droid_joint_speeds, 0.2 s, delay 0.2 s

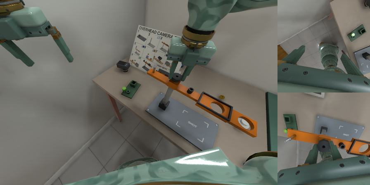R joints 146 48 -119 125 -90 95 62, 383 -200 239, 1 1 -100, -40 -92 -2, 35. L joints 130 44 -97 98 158 -126 100, 472 218 301, 0 0 -100, 0 -100 0, 110. Torso joints 289. Base. Camera 159 -14 471, 60 -11 -79, -19 -98 0

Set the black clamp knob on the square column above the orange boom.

[0.00, -0.01, -0.02, -0.02, 0.02, -0.03, 2.01, 0.78, -0.01, 0.00, 0.00, 0.00, -0.01, 0.00, -0.01, 0.00, 0.002, 0.000, 0.000, 0.00]
